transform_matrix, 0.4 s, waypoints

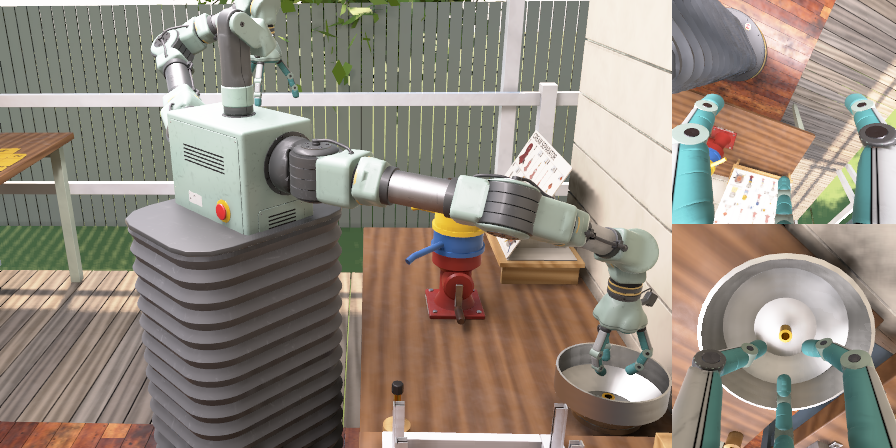R 396 -674 114, 0 0 -100, -64 -77 0, 46, tips 0 -31 146, 27 16 146, -27 16 146. L 339 327 511, 0 0 -100, -13 99 0, 142, tips 0 82 147, 70 -40 147, -71 -41 147. Base. Camera -776 -1172 861, 63 69 -36, 74 -68 -1
right matrix: 0.772 -0.636 0.000 0.396 -0.636 -0.772 0.005 -0.674 -0.003 -0.003 -1.000 0.114; gripper: 0.046; thumb: 0.000 -0.031 0.146; index: 0.027 0.016 0.146; middle: -0.027 0.016 0.146
left matrix: -0.991 -0.133 0.001 0.339 -0.133 0.991 0.004 0.327 -0.001 0.004 -1.000 0.511; gripper: 0.142; thumb: 0.000 0.082 0.147; index: 0.070 -0.040 0.147; middle: -0.071 -0.041 0.147
base: 0.000 0.000 0.000

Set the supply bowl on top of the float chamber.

right matrix: 0.771 -0.637 0.001 0.396 -0.637 -0.771 0.004 -0.674 -0.002 -0.004 -1.000 0.039; gripper: 0.033; thumb: 0.000 -0.023 0.146; index: 0.022 0.013 0.146; middle: -0.022 0.013 0.146
left matrix: -0.991 -0.133 0.000 0.340 -0.133 0.991 0.003 0.327 0.000 0.003 -1.000 0.511; thumb: 0.000 0.081 0.147; index: 0.070 -0.041 0.147; middle: -0.071 -0.040 0.147
